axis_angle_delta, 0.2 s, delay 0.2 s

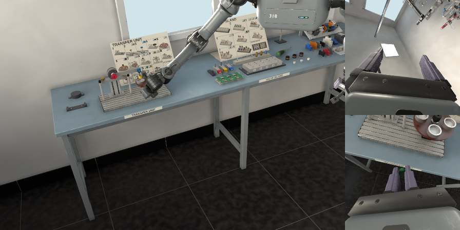R 303 -697 961, -45 -56 -70, -88 42 23, 17. L 423 290 1199, 96 -7 28, 18 90 -40, 94. Base. Camera 1677 192 1871, -74 -40 -55, -42 90 -9

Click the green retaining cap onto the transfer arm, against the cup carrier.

right position: -5.9 -3.8 1.7; rotation: -0.90 0.33 -0.30 15.6; gripper: 0.0
left position: 0.0 0.0 0.0
